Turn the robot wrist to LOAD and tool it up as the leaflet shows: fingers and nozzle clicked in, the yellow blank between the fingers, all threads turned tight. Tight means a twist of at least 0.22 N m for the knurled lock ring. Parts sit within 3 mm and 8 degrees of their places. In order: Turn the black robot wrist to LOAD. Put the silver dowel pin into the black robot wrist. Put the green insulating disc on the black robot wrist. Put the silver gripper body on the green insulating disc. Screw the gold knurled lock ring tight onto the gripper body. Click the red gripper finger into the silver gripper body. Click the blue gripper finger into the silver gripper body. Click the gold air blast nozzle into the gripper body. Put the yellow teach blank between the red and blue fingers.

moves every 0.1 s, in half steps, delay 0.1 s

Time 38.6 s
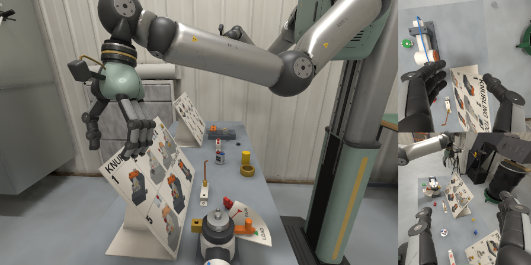C521 R514492492449537422414480547126t500425645i523574647m500574647r477574647e605506577 L464537331486595471407498537072t500545645i523456647m500456647r477456647e556512359

L586504463488528507500
L591510459490530508500
L589516458491530506500
L584526454495530504500
L580532449496528502500
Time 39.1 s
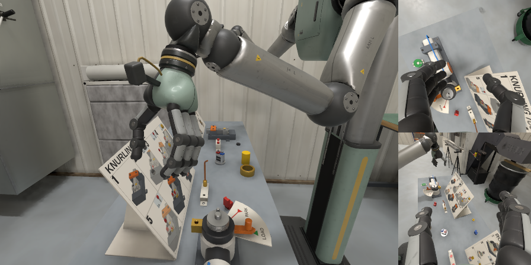C521 R515492492449537422414479547126t500425645i523574647m500574647r477574647e605506577 L486540320472591470420495560072t500545645i523456647m500456647r477456647e580528360

L579540448496528502500
L577544447498528499500
L574550448500528496500
L570558450502528494500
L563566455504528491500
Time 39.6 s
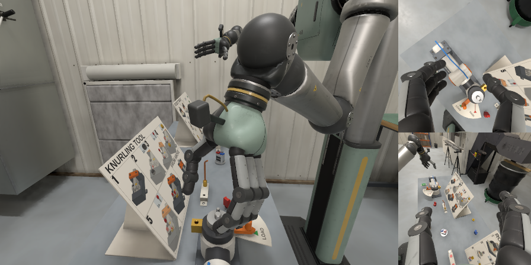C521 R515492492449537422414479547126t500425645i523574647m500574647r477574647e605506577 L508554305465591480442495581072t500545645i523456647m500456647r477456647e585536376

L557570456506528487500
L551574457506526483500
L548578459506526480500
L545578463506524480500
L544578464506524480500
